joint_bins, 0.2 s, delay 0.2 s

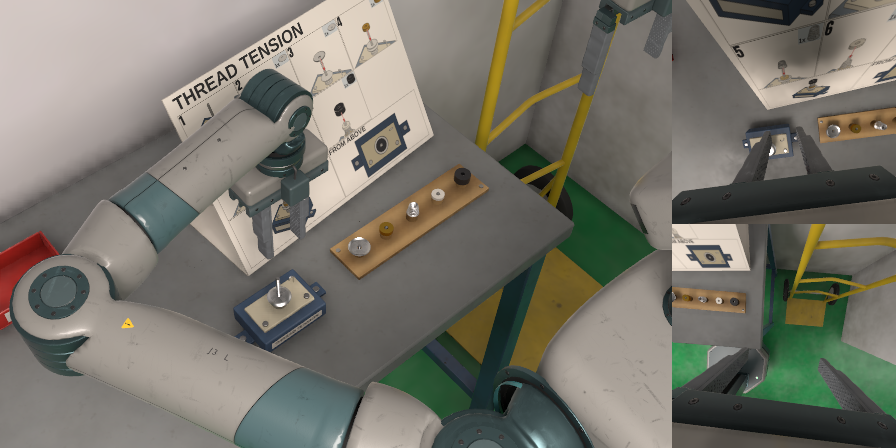R joints 109 70 -81 123 -70 108 -123, 439 -381 240, 0 0 -100, 0 -100 0, 128. L joints 92 35 -86 112 93 -95 81, 551 142 107, 0 1 -100, 7 -100 -1, 46. Torso joints 610. Base. Camera -94 526 1097, 49 -37 -79, -59 -81 1

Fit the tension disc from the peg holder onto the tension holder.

128 128 128 128 128 128 128 255 123 111 125 124 122 131 141 91 128 128 128 128
